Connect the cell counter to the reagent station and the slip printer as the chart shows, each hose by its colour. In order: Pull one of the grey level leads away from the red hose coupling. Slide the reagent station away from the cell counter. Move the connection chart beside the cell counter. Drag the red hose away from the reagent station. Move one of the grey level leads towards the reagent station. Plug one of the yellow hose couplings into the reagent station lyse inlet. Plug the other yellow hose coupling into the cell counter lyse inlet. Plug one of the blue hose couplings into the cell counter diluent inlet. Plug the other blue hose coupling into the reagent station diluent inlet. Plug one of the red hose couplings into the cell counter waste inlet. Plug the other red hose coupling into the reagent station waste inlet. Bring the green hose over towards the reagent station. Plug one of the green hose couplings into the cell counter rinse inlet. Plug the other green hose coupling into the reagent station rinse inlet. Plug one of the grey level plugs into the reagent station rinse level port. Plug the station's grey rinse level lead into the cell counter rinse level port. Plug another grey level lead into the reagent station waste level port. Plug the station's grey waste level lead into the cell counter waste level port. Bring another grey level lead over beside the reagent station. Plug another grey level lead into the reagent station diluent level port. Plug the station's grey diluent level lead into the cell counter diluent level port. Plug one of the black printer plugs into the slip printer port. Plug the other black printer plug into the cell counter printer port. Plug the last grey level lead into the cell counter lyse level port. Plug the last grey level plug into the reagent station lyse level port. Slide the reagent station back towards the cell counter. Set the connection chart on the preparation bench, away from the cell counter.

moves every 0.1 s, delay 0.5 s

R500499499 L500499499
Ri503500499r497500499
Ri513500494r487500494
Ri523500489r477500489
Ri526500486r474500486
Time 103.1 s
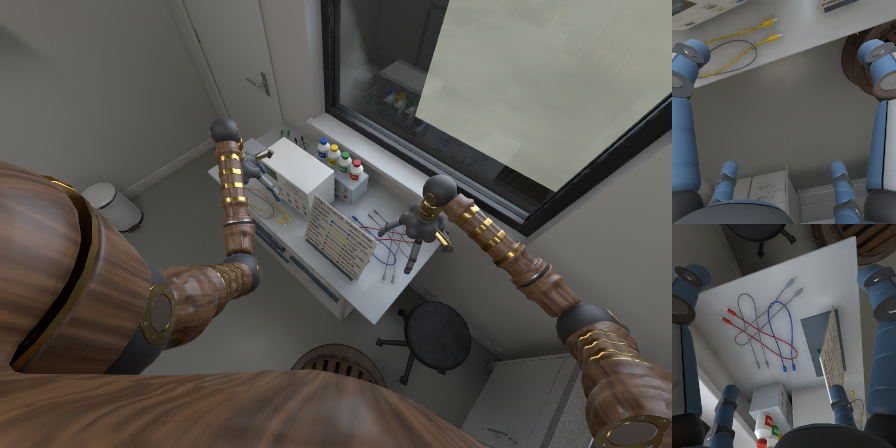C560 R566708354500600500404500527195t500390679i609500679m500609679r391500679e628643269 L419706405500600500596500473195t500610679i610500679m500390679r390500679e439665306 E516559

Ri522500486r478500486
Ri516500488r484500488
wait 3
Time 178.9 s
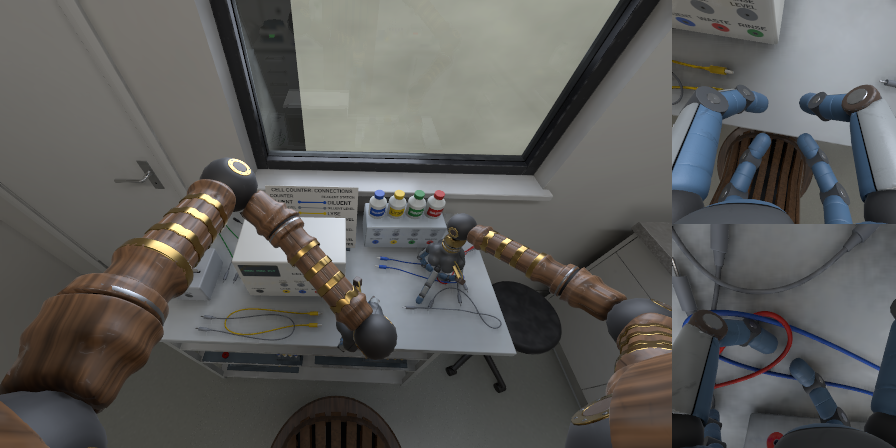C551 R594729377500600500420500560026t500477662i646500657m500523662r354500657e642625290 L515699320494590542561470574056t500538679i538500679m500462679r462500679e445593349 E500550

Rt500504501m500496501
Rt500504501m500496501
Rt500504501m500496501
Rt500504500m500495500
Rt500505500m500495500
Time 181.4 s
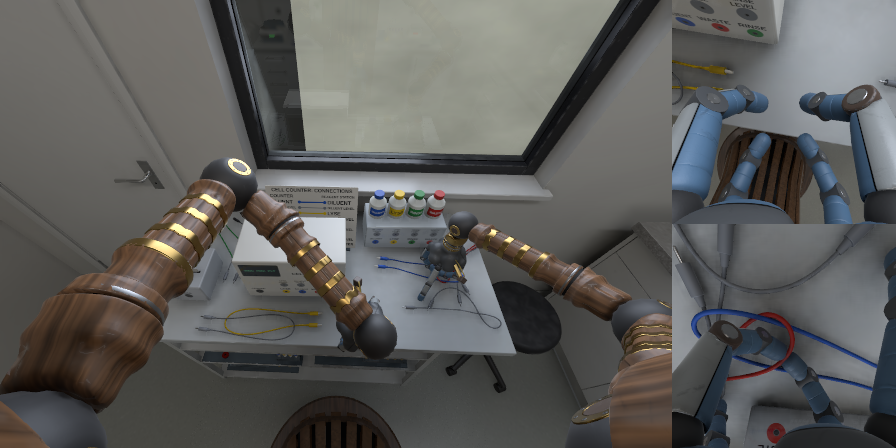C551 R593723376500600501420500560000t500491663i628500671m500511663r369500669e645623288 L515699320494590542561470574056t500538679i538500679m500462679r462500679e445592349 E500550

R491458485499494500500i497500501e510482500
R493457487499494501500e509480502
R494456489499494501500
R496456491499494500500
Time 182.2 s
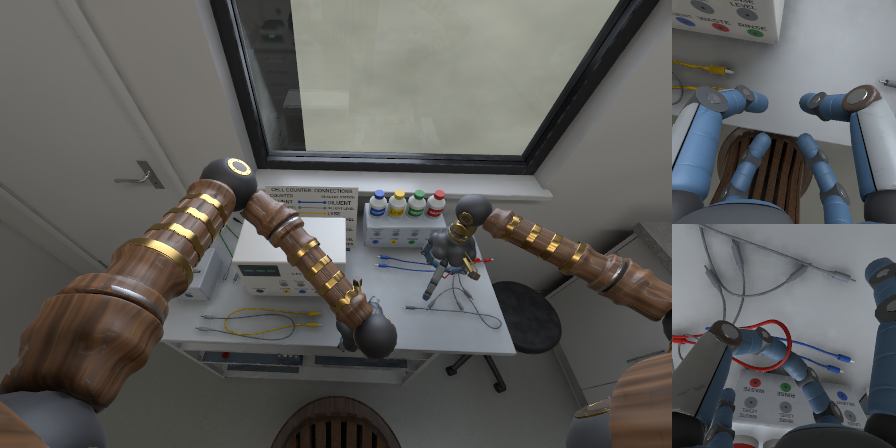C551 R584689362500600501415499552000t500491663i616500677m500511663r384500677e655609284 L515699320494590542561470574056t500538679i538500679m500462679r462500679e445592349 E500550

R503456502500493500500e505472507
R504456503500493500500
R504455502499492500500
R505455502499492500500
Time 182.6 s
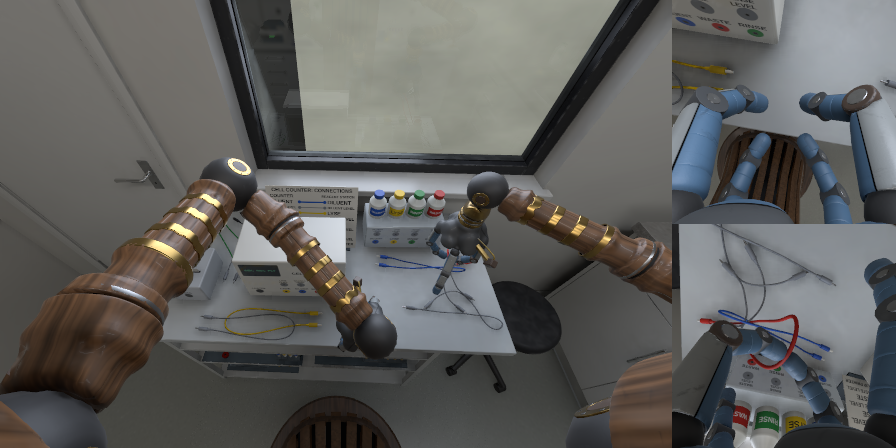C551 R584670360500600500410500543000t500491663i616500677m500511663r384500677e658598286 L515699320494590542561470574056t500538679i538500679m500462679r462500679e445592349 E500550

R505456503500492500500
R505456504500491500500e501473506
R505456503500491500500
R505456503500492500500
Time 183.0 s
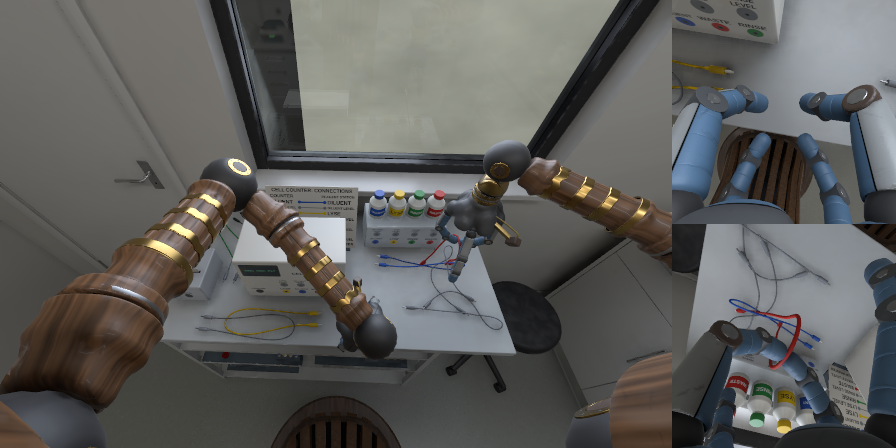C551 R586653361500600500406500534000t500491663i616500677m500511663r384500677e660589288 L515699320494590542561470574056t500538679i538500679m500462679r462500679e445592349 E500550

R505457503500492500500e498475506
R504463503500492500500e499467503 Le499499500
R503471502500494500500e500464499
R501484500e499477500
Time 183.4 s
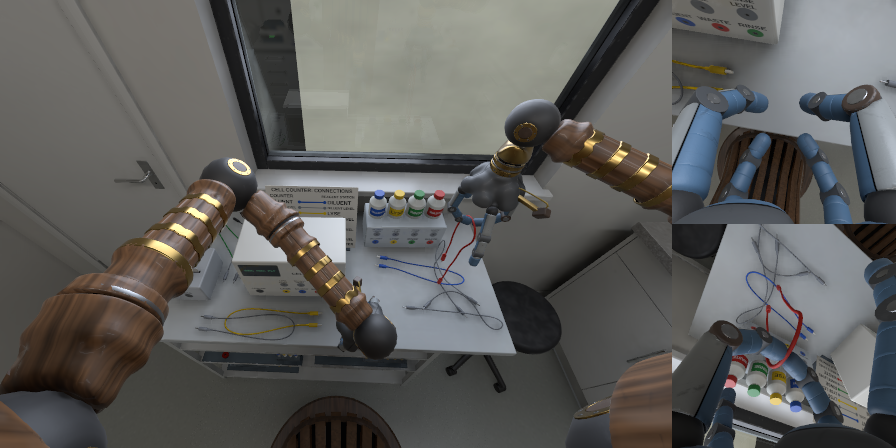C551 R589631363500600500402500520000t500491663i616500677m500511663r384500677e661575290 L515698320494590542561470574056t500538679i538500679m500462679r462500679e445592349 E500550

hold
R499499499500500500500
hold
hold
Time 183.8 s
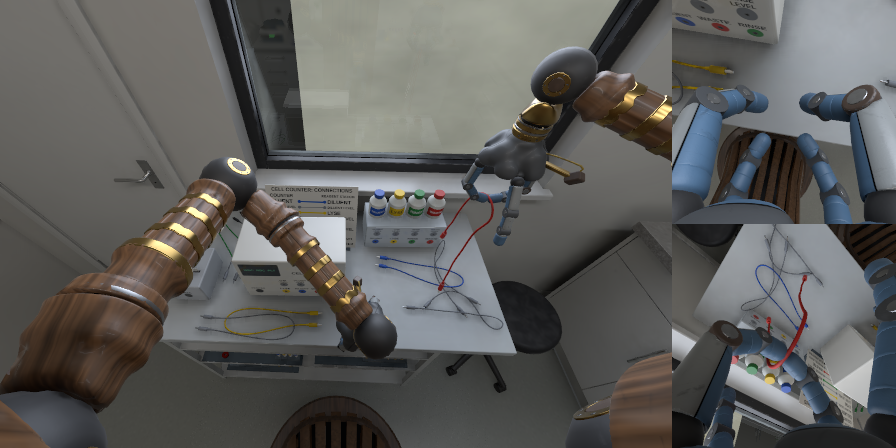C551 R591614364500600500400500508000t500491663i616500677m500511663r384500677e661561290 L515699320494590542561470574056t500538679i538500679m500462679r462500679e445593349 E500550

hold
hold
hold
hold
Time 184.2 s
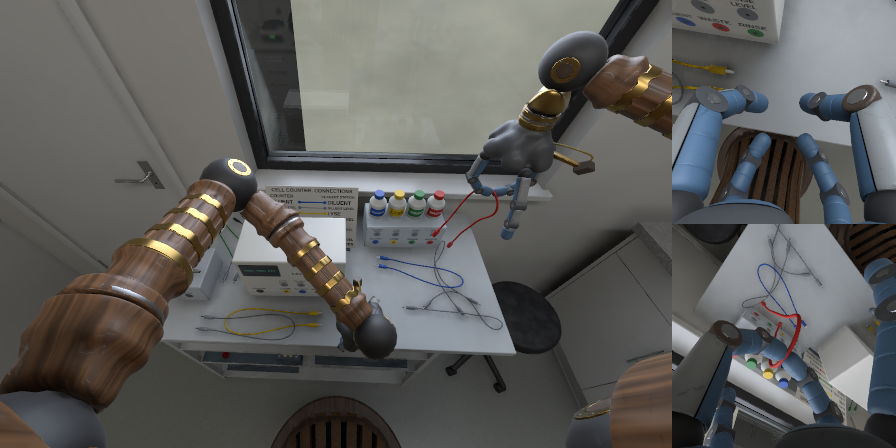C551 R591612365500600500400500506000t500491663i616500677m500511663r384500677e661560290 L515699320494590542561470574056t500538679i538500679m500462679r462500679e445593349 E500550

hold
hold
hold
hold
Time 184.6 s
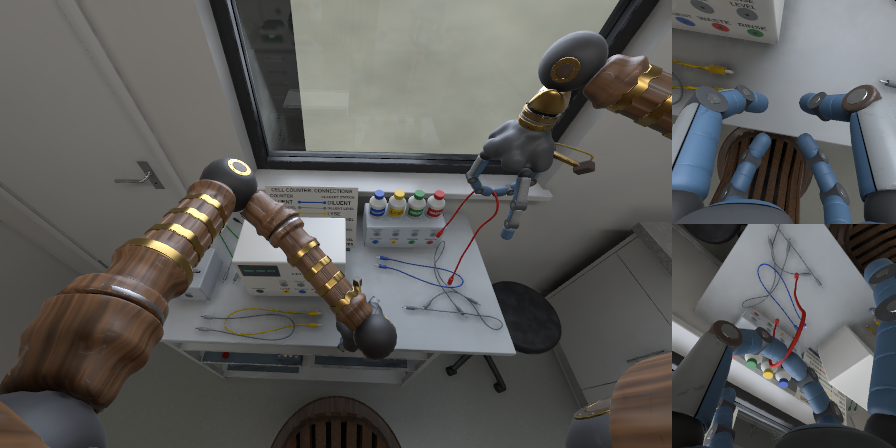C551 R591612365500600500400500507000t500491663i616500677m500511663r384500677e661560290 L515699320494590542561470574056t500538679i538500679m500462679r462500679e445593349 E500550

hold
hold
hold
hold
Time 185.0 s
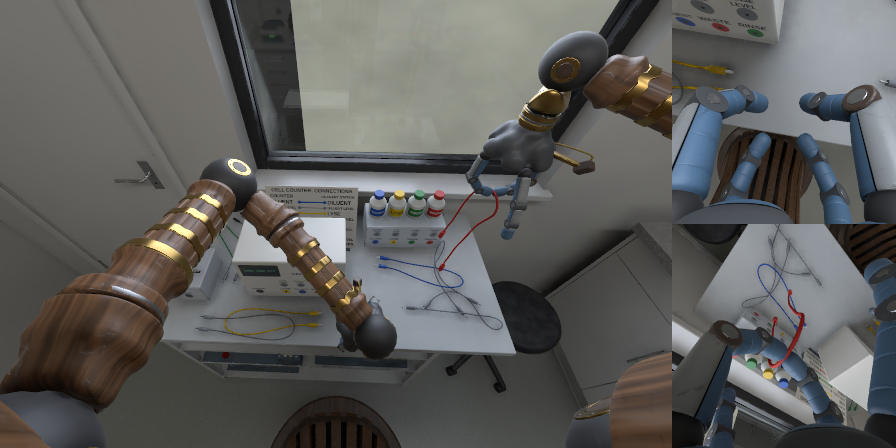C551 R591612365500600500400500507000t500491663i616500677m500511663r384500677e661560290 L515699320494590542561470574056t500538679i538500679m500462679r462500679e445593349 E500550

hold
hold
hold
hold
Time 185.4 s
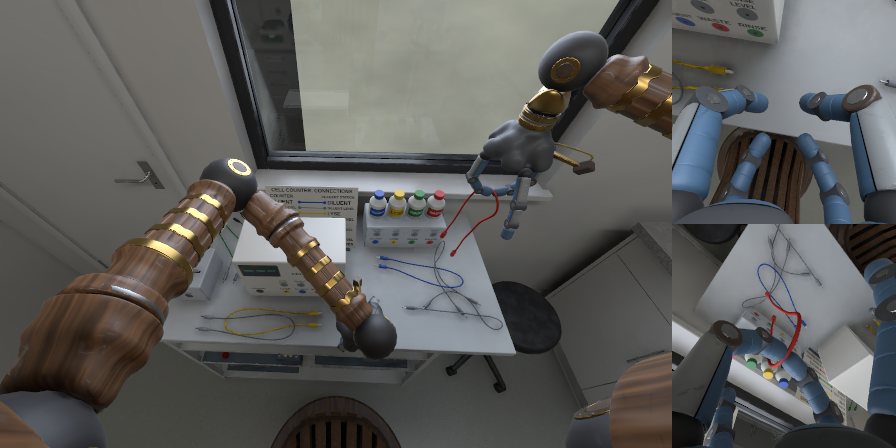C551 R591612365500600500400500507000t500491663i616500677m500511663r384500677e661560290 L515699320494590542561470574056t500538679i538500679m500462679r462500679e445593349 E500550

hold
hold
hold
hold
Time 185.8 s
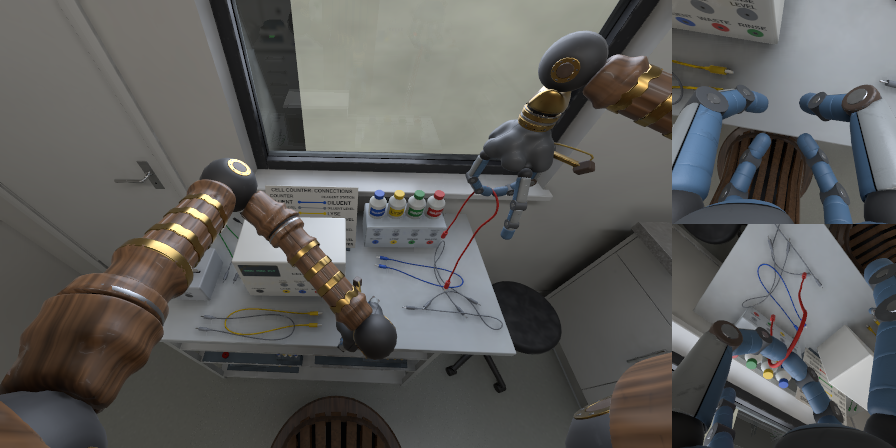C551 R591612365500600500400500507000t500491663i616500677m500511663r384500677e661560290 L515699320494590542561470574056t500538679i538500679m500462679r462500679e445593349 E500550

hold
hold
hold
hold
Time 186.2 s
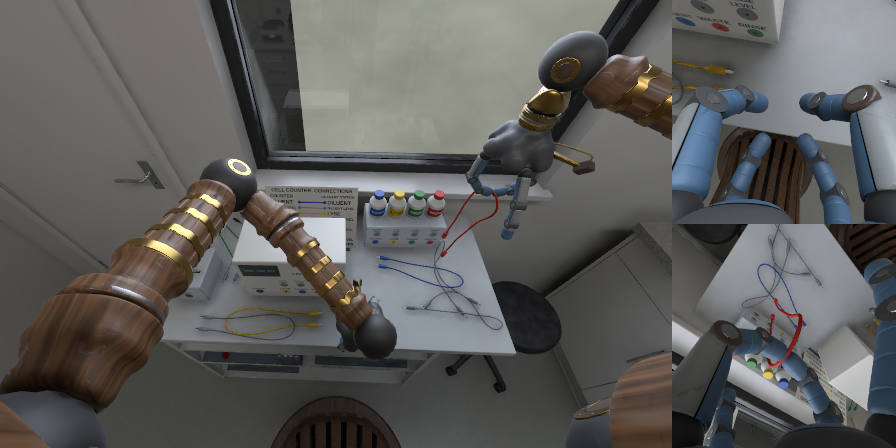C551 R591612365500600500400500507000t500491663i616500677m500511663r384500677e661560290 L515699320494590542561470574056t500538679i538500679m500462679r462500679e445593349 E500550

hold
hold
hold
hold
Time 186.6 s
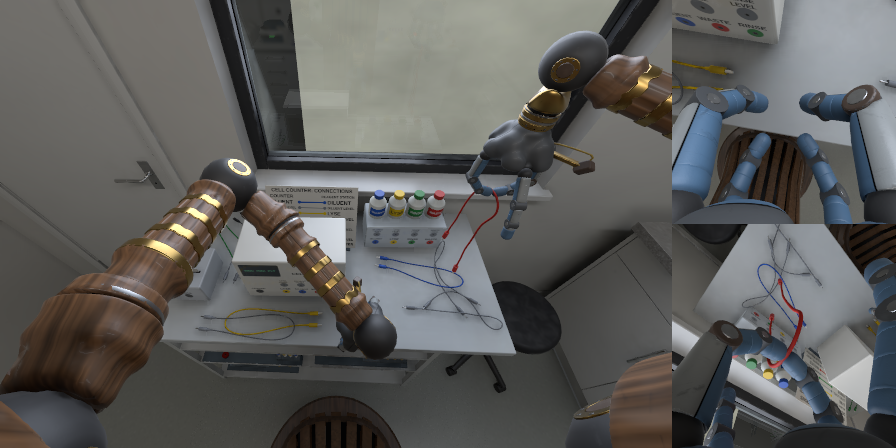C551 R591612365500600500400500507000t500491663i616500677m500511663r384500677e661560290 L515699320494590542561470574056t500538679i538500679m500462679r462500679e445593349 E500550

hold
hold
hold
hold
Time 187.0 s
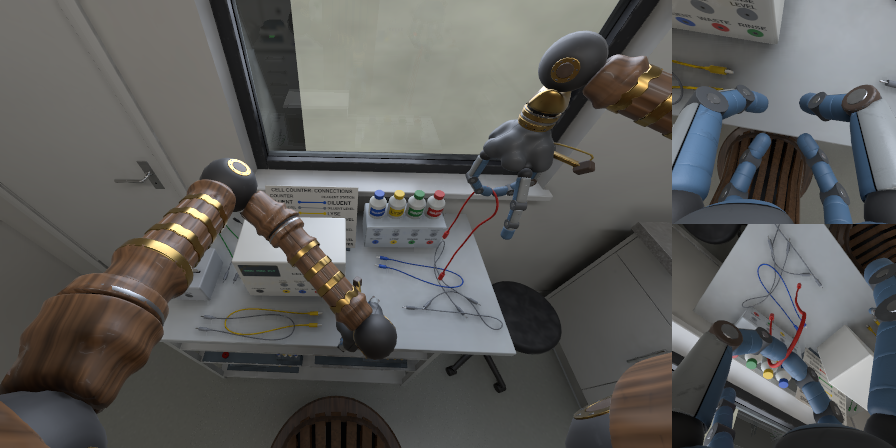C551 R591612365500600500400500507000t500491663i616500677m500511663r384500677e661560290 L515699320494590542561470574056t500538679i538500679m500462679r462500679e445593349 E500550

hold
hold
hold
hold
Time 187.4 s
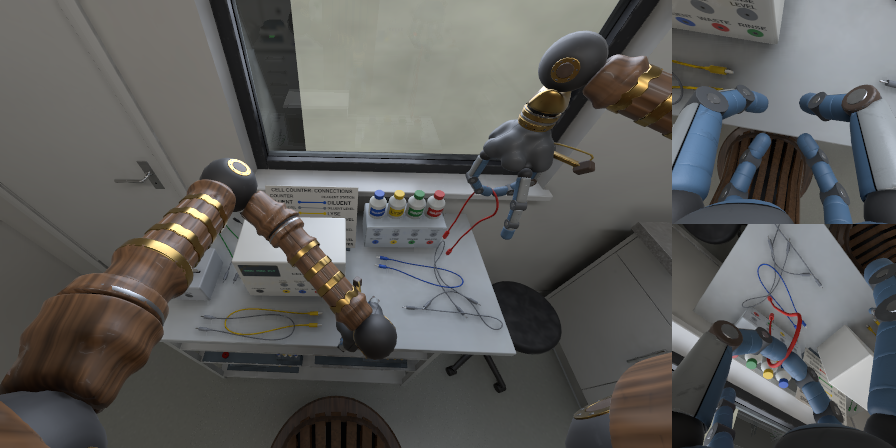C551 R591612365500600500400500507000t500491663i616500677m500511663r384500677e661560290 L515699320494590542561470574056t500538679i538500679m500462679r462500679e445593349 E500550

hold
hold
hold
hold
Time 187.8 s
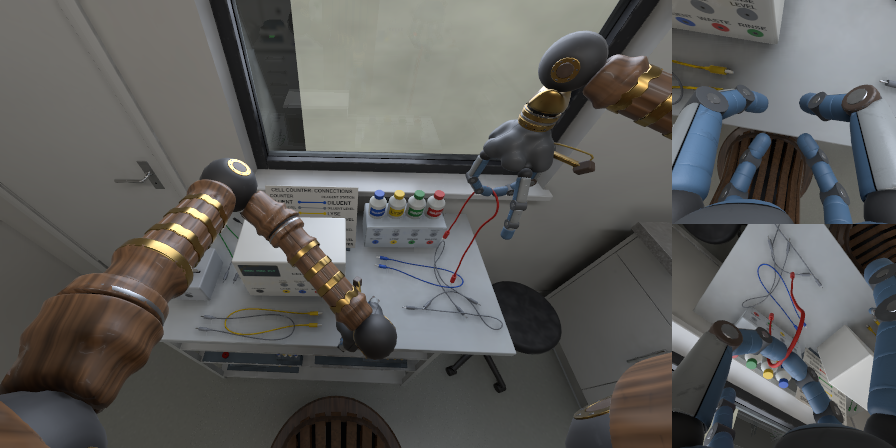C551 R591612365500600500400500507000t500491663i616500677m500511663r384500677e661560290 L515699320494590542561470574056t500538679i538500679m500462679r462500679e445593349 E500550

hold
hold
hold
hold
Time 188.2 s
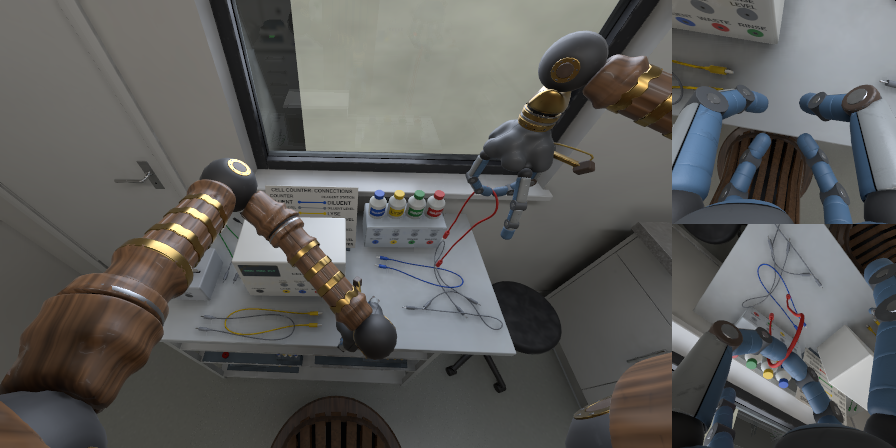C551 R591612365500600500400500507000t500491663i616500677m500511663r384500677e661560290 L515699320494590542561470574056t500538679i538500679m500462679r462500679e445593349 E500550

hold
hold
hold
hold
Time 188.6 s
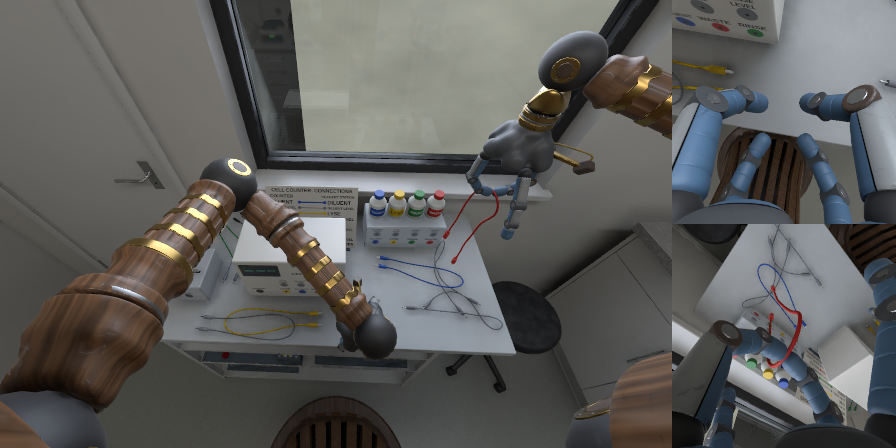C551 R591612365500600500400500507000t500491663i616500677m500511663r384500677e661560290 L515699320494590542561470574056t500538679i538500679m500462679r462500679e445593349 E500550

hold
hold
hold
hold
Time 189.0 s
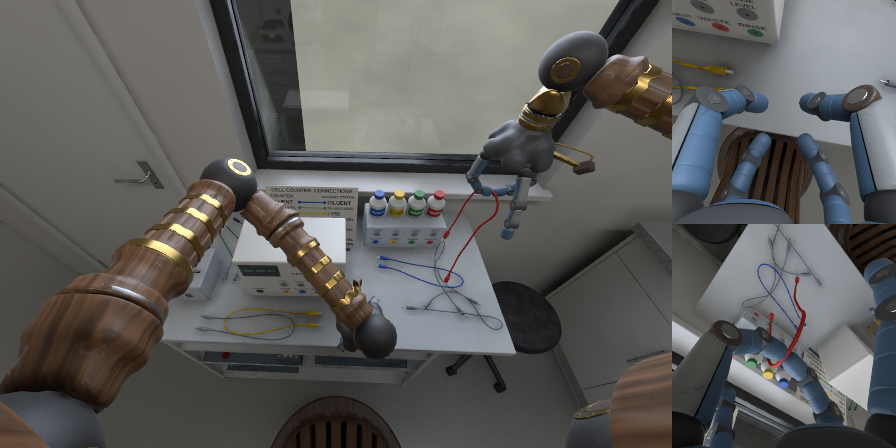C551 R591612365500600500400500507000t500491663i616500677m500511663r384500677e661560290 L515699320494590542561470574056t500538679i538500679m500462679r462500679e445593349 E500550

hold
hold
hold
hold
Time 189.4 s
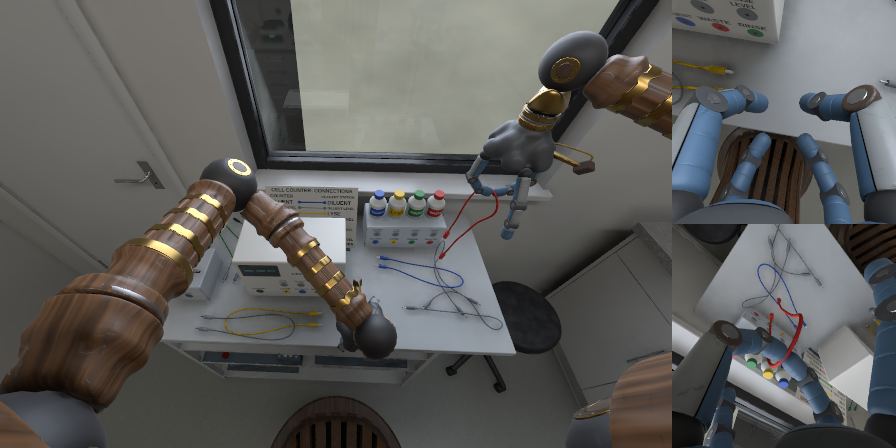C551 R591612365500600500400500507000t500491663i616500677m500511663r384500677e661560290 L515699320494590542561470574056t500538679i538500679m500462679r462500679e445593349 E500550

hold
hold
hold
hold
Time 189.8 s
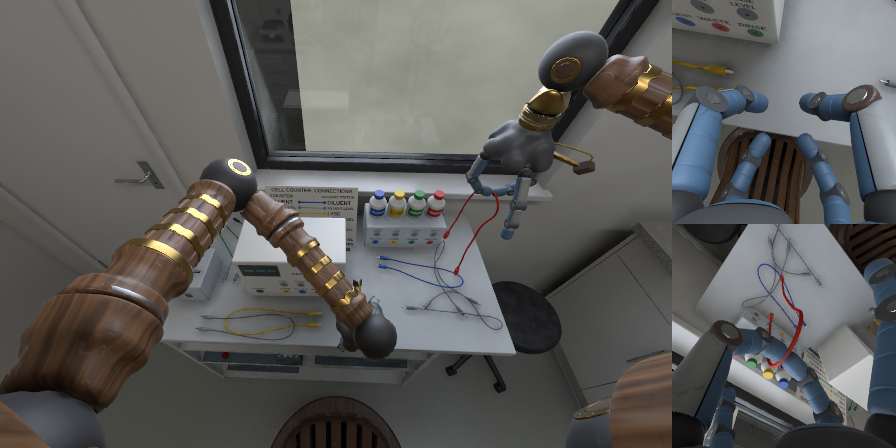C551 R591612365500600500400500507000t500491663i616500677m500511663r384500677e661560290 L515699320494590542561470574056t500538679i538500679m500462679r462500679e445593349 E500550

hold
hold
hold
hold
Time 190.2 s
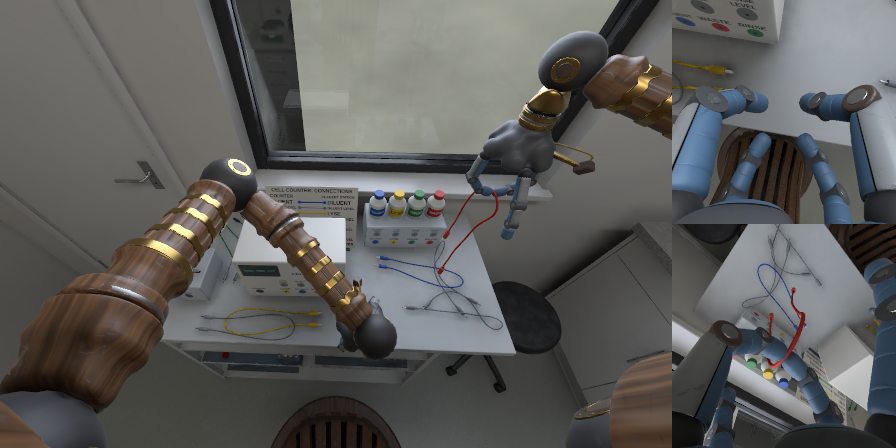C551 R591612365500600500400500507000t500491663i616500677m500511663r384500677e661560290 L515699320494590542561470574056t500538679i538500679m500462679r462500679e445593349 E500550

hold
hold
R497499498 L497499499
R487498494e496482504 L489497501498500500500
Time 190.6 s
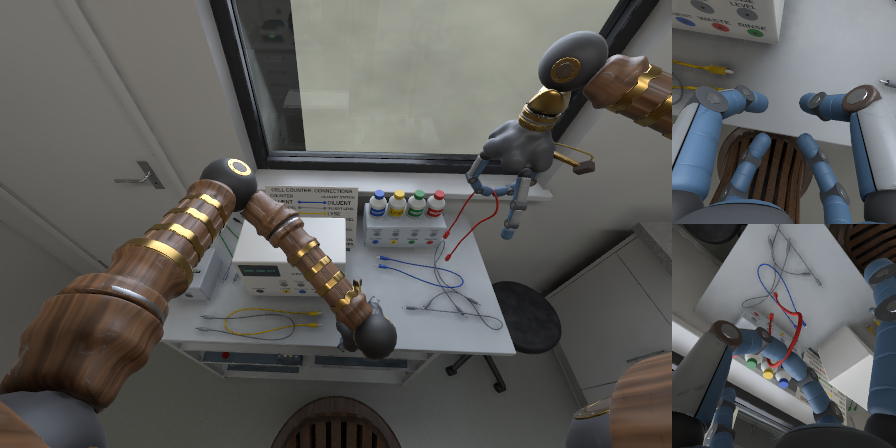C551 R591612365500600500400500507000t500491663i616500677m500511663r384500677e661560290 L515699320494590542561470574056t500538679i538500679m500462679r462500679e445593349 E500550

R474497489e494475507 L478495504494500499500
R461495484e491484514 L465493507489500498500
R453495481500499500500e488491520 L457491508485500498500
R450495481 L455490509484500497500
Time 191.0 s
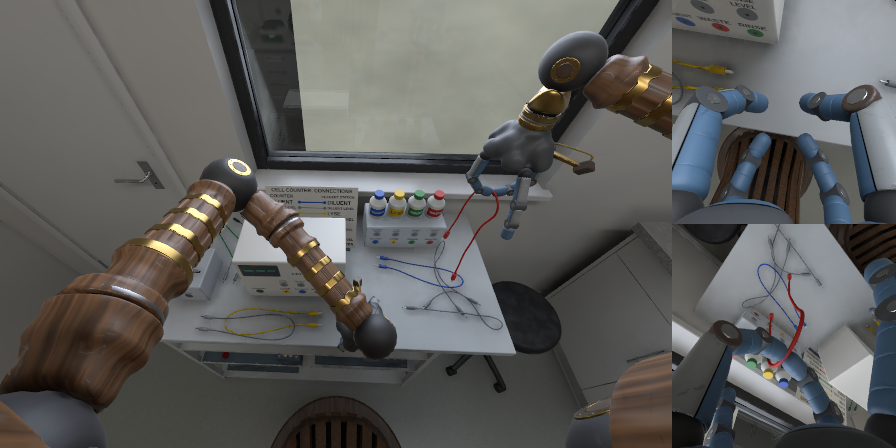C551 R591612365500600500400500507000t500491663i616500677m500511663r384500677e661560290 L515699320494590542561470574056t500538679i538500679m500462679r462500679e445593349 E500550

R451496481 L455490510484499497500
R453497480e481495528 L454490509487499498500
R453498481500499501500e477492530 L453490509491500499500
R452499482e474492532 L453490508
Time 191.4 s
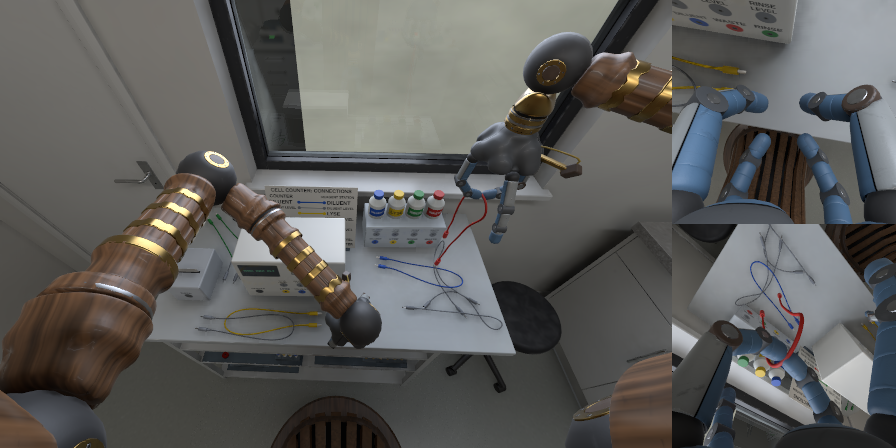C551 R579611360500600500400500506000t500491663i616500677m500511663r384500677e657551295 L504697322495595531560478577056t500538679i538500679m500462679r462500679e423584349 E500550

R450500483500499501500 L455491507
R450501484 L464493505
R451502484500499500500 L475495504
R452507485e463497534 L488497501
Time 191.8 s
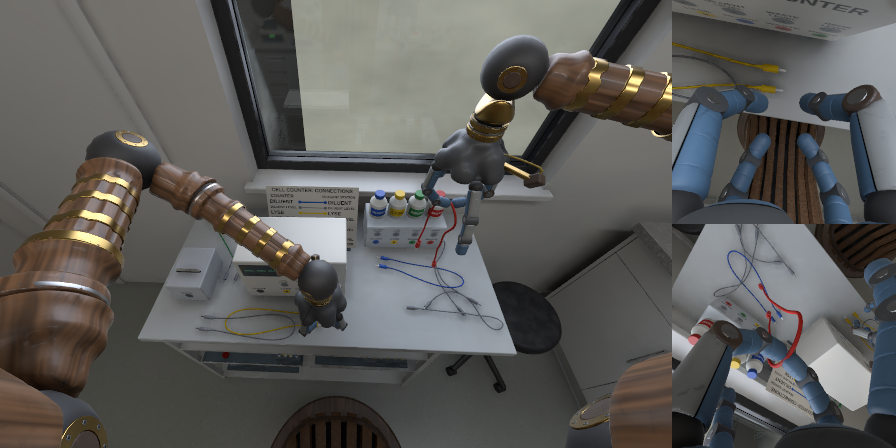C551 R559610351501600500400501506000t500491663i616500677m500511663r384500677e650547306 L485693325499599511559492580056t500538679i538500679m500462679r462500679e396571342 E500550

R455514485499499501500e463501531 L496499500
R465526486e471510525
R478537488500499501500
R496544490
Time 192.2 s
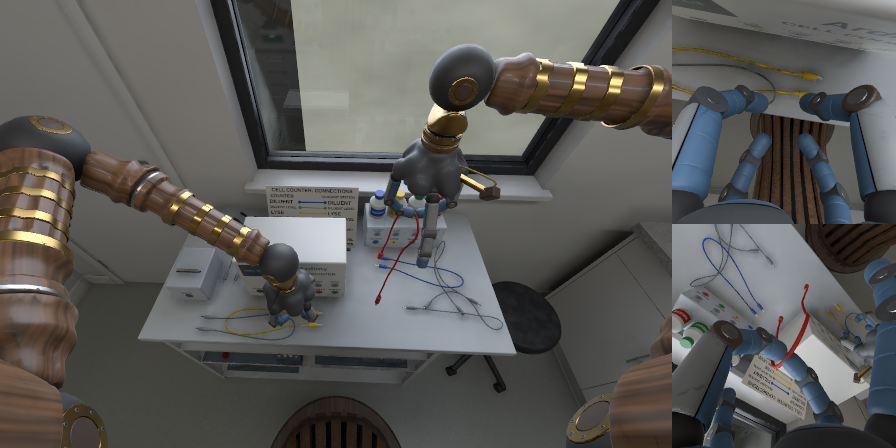C551 R538611345500600500400500505000t500491663i616500677m500511663r384500677e636545322 L468689328499600509559493580056t500538679i538500679m500462679r462500679e382563335 E500550

R512545492
R526541493e524526486
R535535492e531521478
R541529491e538516470
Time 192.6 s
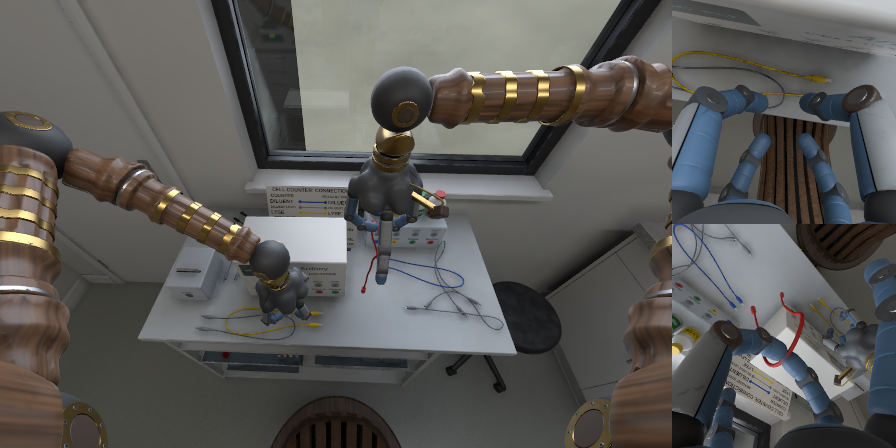C551 R520619339501600500400501504000t500491663i616500677m500511663r384500677e623547333 L466689328499600509559493580056t500538679i538500679m500462679r462500679e381562334 E500550

R544525491e540512465
R545521490
R545519490
R545519491
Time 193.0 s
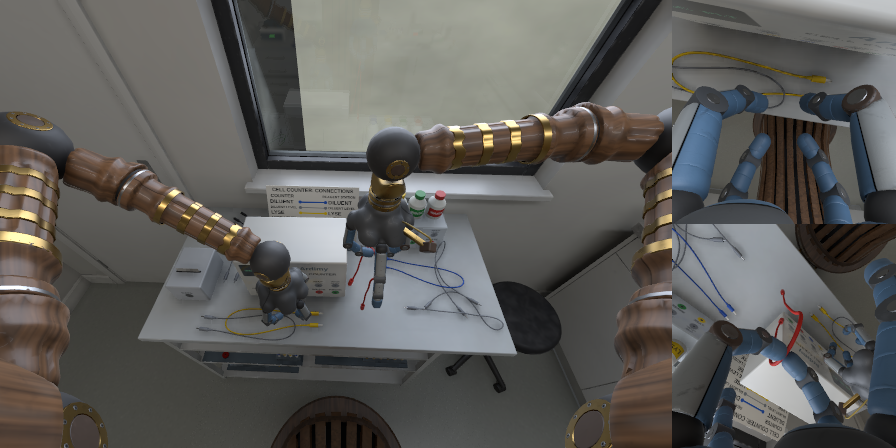C551 R526639336500600500400500503000t500491663i616500677m500511663r384500677e632559328 L466689328499600509559494580056t500538679i538500679m500462679r462500679e381562334 E500550

R545519491
R545521491e528504455
R544522491e525503456
R543522490e521503457
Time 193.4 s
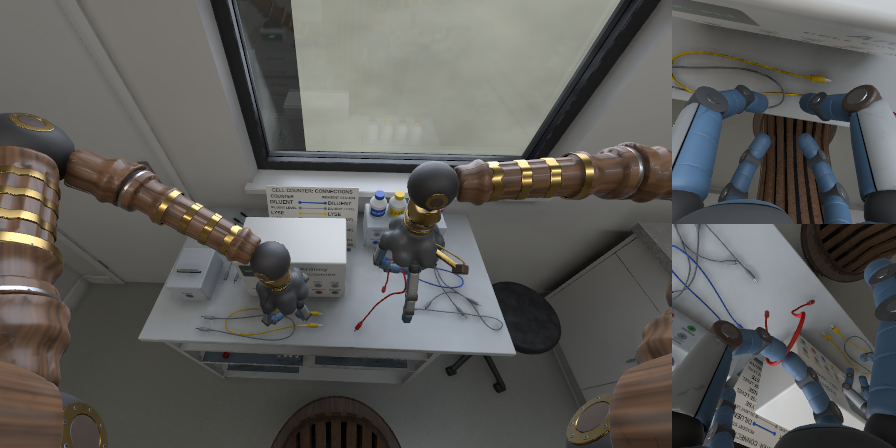C551 R545650332500600500400500503000t500491663i616500677m500511663r384500677e649564311 L466690328499600509559494580056t500538679i538500679m500462679r462500679e381563335 E500550

R543523490e518503457
R543524491e516503459
R542524491
R541525490
